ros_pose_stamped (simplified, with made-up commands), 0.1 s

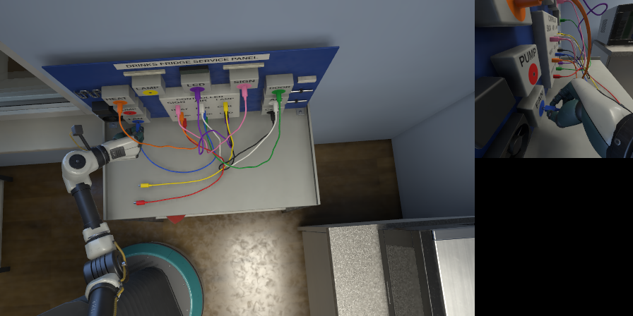R 549 -392 92, 54 -43 -72, -47 -87 16, 0, tips 15 37 124, 16 59 126, 6 45 62, -10 43 56, -22 41 51. Base. Camera 142 -557 1270, 16 -7 -98, -41 -91 0
pose: {position: {x: 0.5487, y: -0.3921, z: 0.0923}, orientation: {x: 0.907, y: -0.197, z: 0.334, w: 0.163}}
gripper: {position: 0.0000}
thumb: {thumb_x: 0.0149, thumb_y: 0.0368, thumb_z: 0.1240}
index: {index_x: 0.0156, index_y: 0.0587, index_z: 0.1257}
middle: {middle_x: 0.0063, middle_y: 0.0449, middle_z: 0.0624}
ring: {ring_x: -0.0104, ring_y: 0.0426, ring_z: 0.0560}
little: {little_x: -0.0219, little_y: 0.0415, little_z: 0.0512}
base: {forward: 0.0000, left: 0.0000, turn_left: 0.000}

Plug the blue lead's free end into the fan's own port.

pose: {position: {x: 0.5469, y: -0.3920, z: 0.0913}, orientation: {x: 0.907, y: -0.197, z: 0.334, w: 0.163}}
thumb: {thumb_x: 0.0183, thumb_y: 0.0544, thumb_z: 0.1180}
index: {index_x: 0.0188, index_y: 0.0398, index_z: 0.1186}
middle: {middle_x: 0.0063, middle_y: 0.0450, middle_z: 0.0632}
ring: {ring_x: -0.0101, ring_y: 0.0423, ring_z: 0.0561}
little: {little_x: -0.0212, little_y: 0.0407, little_z: 0.0516}
base: {forward: -0.0001, left: 0.0000, turn_left: 0.000}
